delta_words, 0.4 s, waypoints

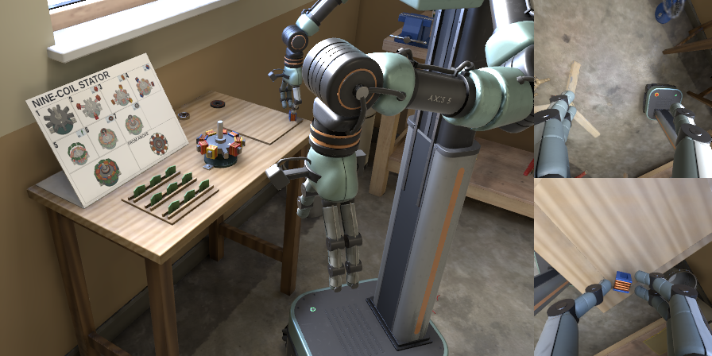R 107 777 1640, 0 100 0, -37 0 93, 32, tips 0 -25 146, 12 24 146, -12 24 146. L 91 459 556, 0 100 0, -29 0 96, 126, tips 0 75 145, 12 -74 147, -12 -74 147. Base. Camera 835, 2 54 84, 100 -4 0

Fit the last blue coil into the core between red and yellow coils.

R down 15 close 14t500506500i500493500m500494500 L near 1 tipaway 0 B500500500
